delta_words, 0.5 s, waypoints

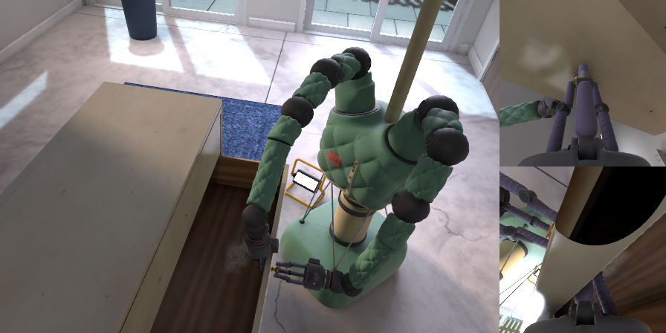R 96 1148 754, 15 99 -3, -65 8 -75, 4. L 151 1153 743, -98 -1 19, -10 88 -47, 30. Camera 1692, 3 68 73, 100 -5 0

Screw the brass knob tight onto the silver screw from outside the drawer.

R right 2 down 1 tipaway 0 close 4 L left 1 up 1 tipnear 56 tipleft 11 close 9
